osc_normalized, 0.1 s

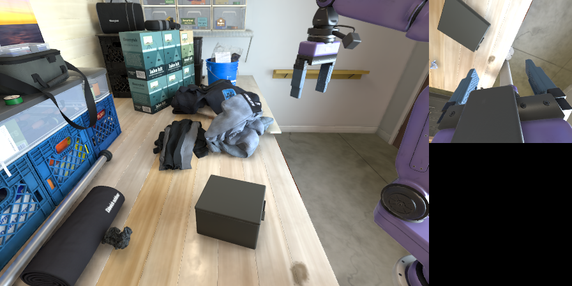R 425 -22 515, 0 0 -100, 0 -100 0, 94. Camera 58 495 690, 74 -43 -52, -50 -87 0

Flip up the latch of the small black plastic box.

[0.000, 0.001, 0.000, 0.001, 0.000, 0.000, -1.00]
